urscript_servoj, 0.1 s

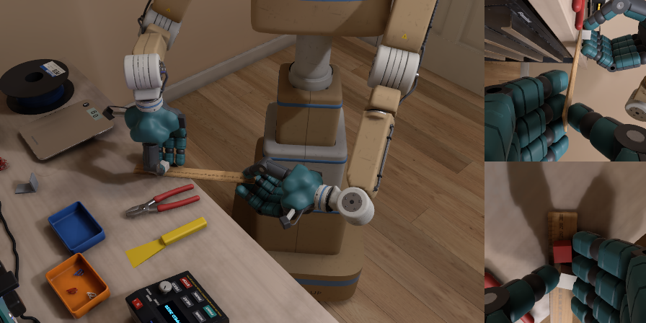R joints -4 30 114 -149 107 13, 348 -372 811, 0 0 -100, -100 4 0, 14, tips 0 -21 178, 43 19 183, 14 19 183, -14 19 183, -43 19 183. L joints 29 -9 34 69 -94 60, 361 -140 785, -43 -88 -19, -8 -17 98, 0, tips 0 15 179, 43 -7 183, 14 -7 183, -14 -7 183, -43 -7 183. Torso joints 575. Camera 1143 -78 1613, -71 -8 -70, -10 100 -1
servoj([-0.0647, 0.5151, 1.9969, -2.6014, 1.8673, 0.2337]) # right
rq_move(233) # right
set_thumb([0.000, -0.021, 0.178]) # right
set_index([0.043, 0.019, 0.183]) # right
set_middle([0.014, 0.019, 0.183]) # right
set_ring([-0.014, 0.019, 0.183]) # right
set_little([-0.043, 0.019, 0.183]) # right
servoj([0.5021, -0.1534, 0.5981, 1.1976, -1.6385, 1.0422]) # left
rq_move(255) # left
set_thumb([0.000, 0.015, 0.179]) # left
set_index([0.043, -0.007, 0.183]) # left
set_middle([0.014, -0.007, 0.183]) # left
set_ring([-0.014, -0.007, 0.183]) # left
set_little([-0.043, -0.007, 0.183]) # left
set_torso([0.575])

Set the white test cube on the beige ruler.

servoj([-0.0622, 0.5257, 2.0122, -2.5887, 1.8795, 0.2471]) # right
rq_move(228) # right
set_thumb([0.000, -0.023, 0.177]) # right
set_index([0.043, 0.020, 0.183]) # right
set_middle([0.014, 0.020, 0.183]) # right
set_ring([-0.014, 0.020, 0.183]) # right
set_little([-0.043, 0.020, 0.183]) # right
servoj([0.5007, -0.1534, 0.6002, 1.1980, -1.6394, 1.0424]) # left
set_thumb([0.000, -0.004, 0.170]) # left
set_index([0.043, 0.001, 0.180]) # left
set_middle([0.014, 0.002, 0.180]) # left
set_ring([-0.014, 0.002, 0.180]) # left
set_little([-0.043, 0.001, 0.180]) # left
